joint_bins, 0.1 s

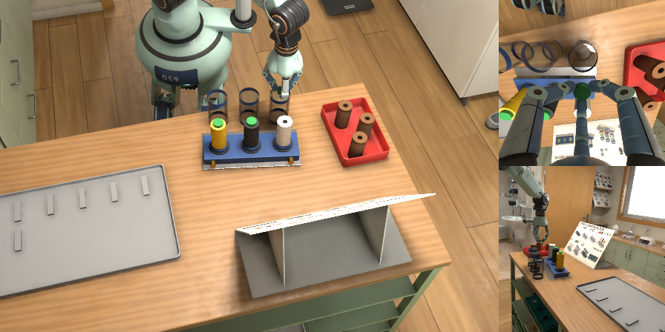R joints -51 15 100 -7 59 -15, 295 360 172, 0 0 -100, 35 94 0, 24, tips 0 -20 146, 18 10 146, -18 10 146. Torso joints 269. Base. Camera 1308 361 1276, -56 -5 -83, -10 99 1

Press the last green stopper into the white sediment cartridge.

133 136 113 129 135 122 17 128 128 128 128 128 128 128 128 128 128 128 128 128
